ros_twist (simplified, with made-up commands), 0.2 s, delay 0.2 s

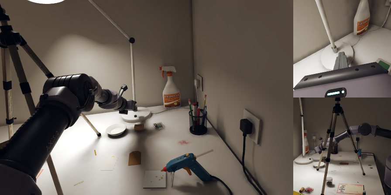R 706 490 80, 77 29 -56, 36 -93 0, 0. Camera 111 -221 480, 66 67 -35, 67 -73 -12

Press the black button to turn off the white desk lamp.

twist: {linear: {x: 0.019, y: 0.030, z: -0.054}, angular: {x: 0.00, y: 0.01, z: 0.04}}
gripper: {position: 0.000}
